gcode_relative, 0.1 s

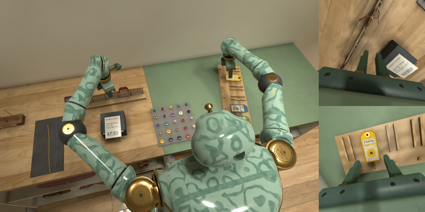R 654 -403 70, -10 -30 -95, -95 31 0, 59. L 618 301 146, 1 0 -100, -95 -30 -1, 19. Base. Camera 28 221 964, 48 -15 -86, -26 -97 2

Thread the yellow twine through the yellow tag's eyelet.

T2 G91 G1 X-10.9 Y22.7 Z0.0 A-0.4 B0.2 C4.8 S24.2
